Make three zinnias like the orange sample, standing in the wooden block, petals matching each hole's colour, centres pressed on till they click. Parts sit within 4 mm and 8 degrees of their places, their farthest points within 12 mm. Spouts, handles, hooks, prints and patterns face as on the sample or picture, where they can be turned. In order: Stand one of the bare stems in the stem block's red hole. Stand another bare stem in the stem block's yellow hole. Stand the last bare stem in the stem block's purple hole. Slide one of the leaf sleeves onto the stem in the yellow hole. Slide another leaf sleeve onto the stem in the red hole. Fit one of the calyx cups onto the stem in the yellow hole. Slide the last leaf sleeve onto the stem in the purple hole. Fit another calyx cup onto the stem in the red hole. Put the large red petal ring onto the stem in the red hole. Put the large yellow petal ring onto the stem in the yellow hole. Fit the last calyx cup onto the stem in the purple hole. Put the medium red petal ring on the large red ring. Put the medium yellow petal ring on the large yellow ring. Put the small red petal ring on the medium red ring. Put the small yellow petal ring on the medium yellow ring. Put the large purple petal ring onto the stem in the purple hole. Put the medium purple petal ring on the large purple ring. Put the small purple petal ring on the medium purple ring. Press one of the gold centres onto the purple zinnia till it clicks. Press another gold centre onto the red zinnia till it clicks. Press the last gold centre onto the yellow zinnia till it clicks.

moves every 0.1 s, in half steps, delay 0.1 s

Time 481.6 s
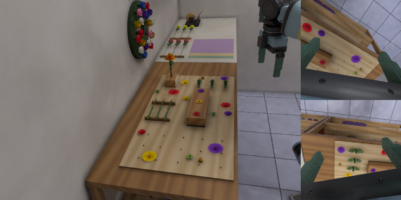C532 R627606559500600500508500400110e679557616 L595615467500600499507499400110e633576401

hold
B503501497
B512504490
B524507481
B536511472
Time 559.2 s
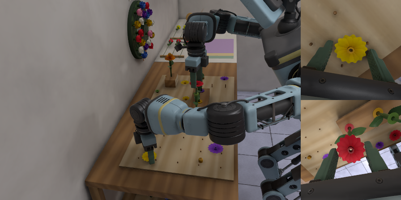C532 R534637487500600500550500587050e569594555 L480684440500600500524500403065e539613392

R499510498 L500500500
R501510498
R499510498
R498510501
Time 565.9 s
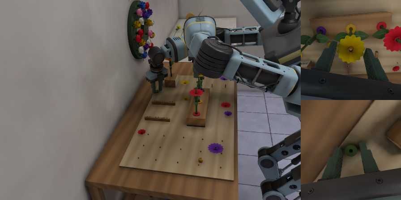C532 R491684562493599509582500557032e570621573 L540638512500600500445500416051e538585434

L498510501
L499508498
hold
hold
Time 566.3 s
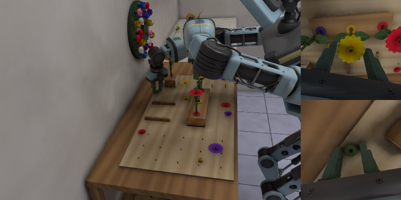C532 R491684562493599509582500557032e570621573 L540640512500600500445500416051e538586434

hold
R500502500502500499485 L500512500
L500522500
R499500498500500500500 L500526500
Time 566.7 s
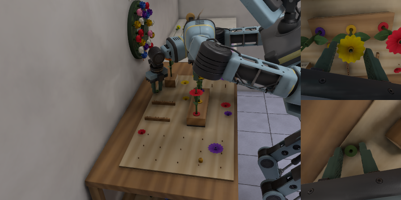C532 R491684562493599510582500557022e570621573 L540642512500600500445500416051e537587434

L500524500
R500500500 L500518500
R500500500500500500494 L500510500
hold
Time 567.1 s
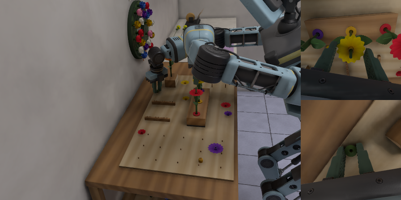C532 R491684562493599510582500557021e570621573 L540646512500600500445500416051e537589434

hold
hold
R500484500 L500500500500500500520
R502464499e502474508 L500498500
R508436498e505458517 L500486500
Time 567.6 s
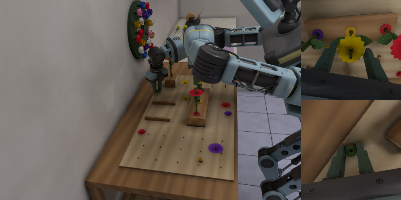C532 R491681562493599510582500557021e570619574 L540646512500600500445500416061e537589434

R517412494500498500500e510452529 L500470500500502500500
R535400485499490498500e522446544 L502452499500504500500
R554400478499478498500e529446556 L507440494500508500500
R571410469498468499500e535448561 L519446478500520500500
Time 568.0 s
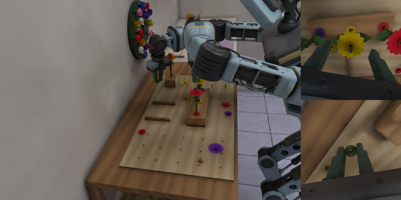C532 R497662559492599510579500561021e574607583 L540638512500600500443500418071e538585434

R580426465498462499500 L534460462500532500500
R585434461499456498500 L546472447500542500500
R587440461499454496500 L552484437498548501500e502494446
R589442460499454496500 L550492439498544501500e503496448
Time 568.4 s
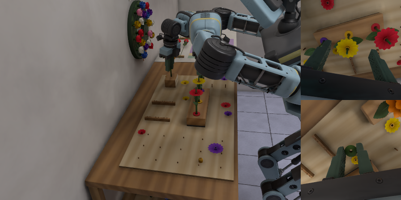C532 R512648553490599507561500579021e581601593 L547631504500600500427500432071e539583427

R591448462499454498500 L543498450500534500500e502502460
R595458459500456500500 L532500465499522498500e500504469
R595468459500460500500 L521500478499512498500e502500483
R587484461499466498500 L510500489
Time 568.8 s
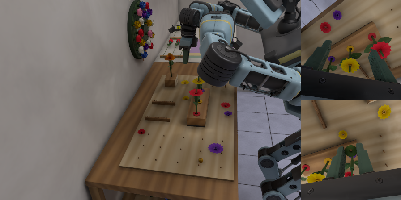C532 R535635543488599504527500596021e589595601 L557630492500600500411500454071e539582417

R574496466499474498500e513492511
R554502476499484498500e511494510
R533504485498492499500
R516504492
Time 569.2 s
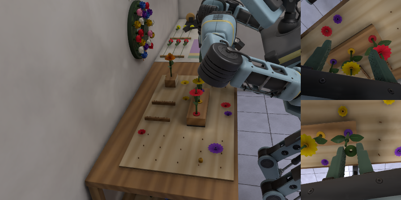C532 R549634537488599502511500599021e591593603 L558630491500600500411500455071e539582416

R505502497500498500500
R500500500
hold
R498500501
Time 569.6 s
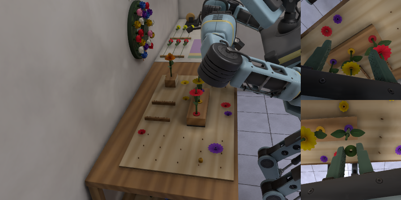C532 R550634537488599501510500600021e592594604 L558630492500600500411500455071e539582416

R491500498
R484502496
R482506494
R482510494
